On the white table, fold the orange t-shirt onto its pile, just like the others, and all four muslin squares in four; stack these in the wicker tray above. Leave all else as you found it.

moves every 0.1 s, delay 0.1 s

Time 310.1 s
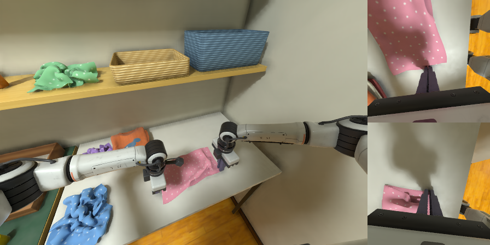C540 R550651329509600503534500406007e606558295 L472651303487599496533500405002e413571276 E488540

hold
R500501500500500500495
hold
hold
hold
hold
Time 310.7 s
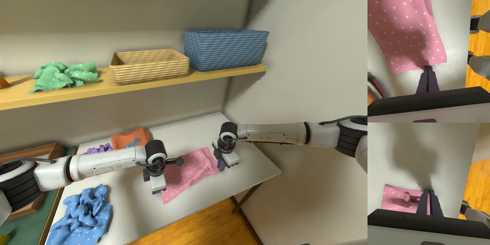C540 R550651329508600503534500406000e606558295 L472651303487599496533500405002e413571276 E488540

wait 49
R500499501
R500497501500500500509
R500496501
R499497502500500500526
R499498503
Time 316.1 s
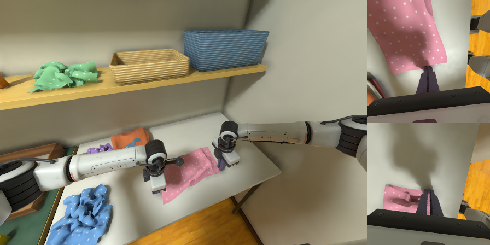C540 R550650329508600503534500406018e607557295 L472651303487599496533500405002e413571276 E488540

R499499504
R499500503
R499502501
R500505500
R500506500
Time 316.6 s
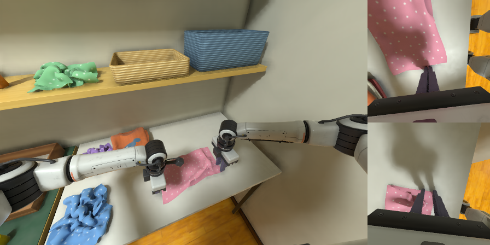C540 R549650330508600503534500406026e606557295 L472651303487599496533500405002e413571276 E488540

R500505500
R500503500
hold
hold
R500503500500500500490
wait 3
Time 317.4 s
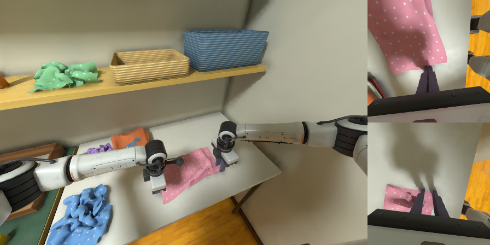C540 R549652331508600504534500406026e606558295 L472651303487599496533500405002e413571276 E488540

hold
hold
R501503500499500500492
hold
hold
hold
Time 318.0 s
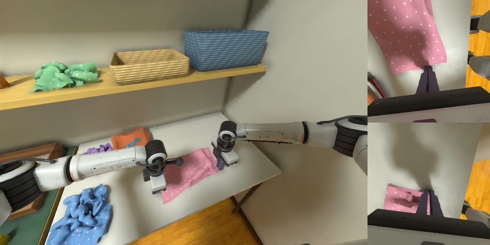C540 R549652331508600503534500406008e606558295 L472651303487599496533500405002e413571276 E488540

R501503500500500499495
hold
hold
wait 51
R501499499500500500508
R501496499500500500512
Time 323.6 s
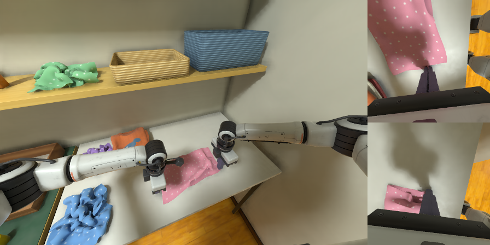C540 R549651331508600503534500406000e605558296 L472651303487599496533500405002e413571276 E488540

R500494500499496500500
R499494500499490500500
R499495500499487501500
R499497500498485501507
R498498499498483501500
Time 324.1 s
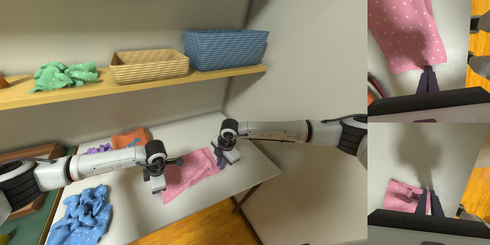C540 R549649330507600503545499411012e607557295 L472651303487599496533500405002e413571276 E488540

R498498498498483501500
R498498498498483501500
R498498499498483501506
R498499498498484501500
R498499498498484500500
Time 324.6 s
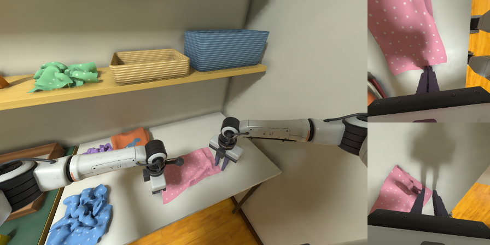C540 R548647329505600501574497433025e607556295 L472651303487599496533500405002e413571276 E488540

R498499498498484500500
R498500499498484501506e498497502
R498500499498483501500
R498500498498483501500
R498500498498484501500
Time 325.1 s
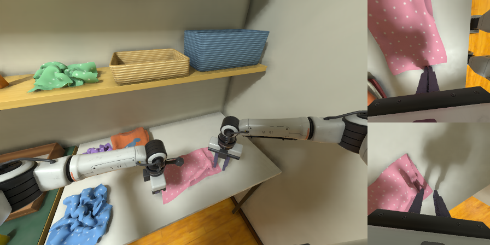C540 R547647328503600499591496460031e607555295 L472651303487599496533500405002e413571276 E488540

R499500498498484501500
R499500498498483501500
R499501499498483501507
R498501499498484501500
R498501498498484500513
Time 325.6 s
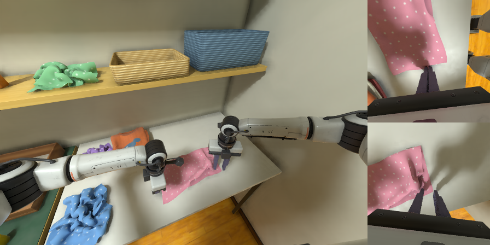C540 R546647327502600496600497491031e607555295 L472651303487599496533500405002e413571276 E488540

R498500498498483500500
R499500499498483501500
R499501499498484501500
R499501498498485501500e496498503
R499501499498488501500
